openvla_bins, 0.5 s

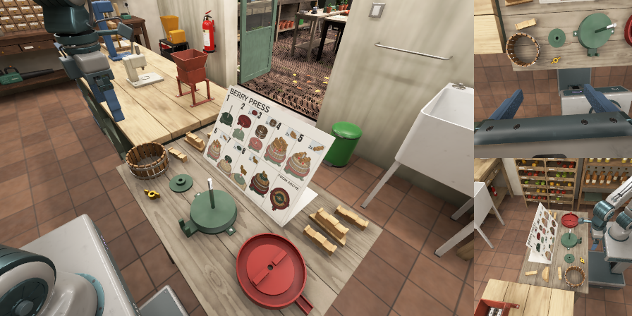R -302 -122 496, 0 74 67, 68 49 -54, 110. Base. Camera 582, 0 -74 -67

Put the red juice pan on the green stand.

128 128 128 128 128 128 255 155 128 120
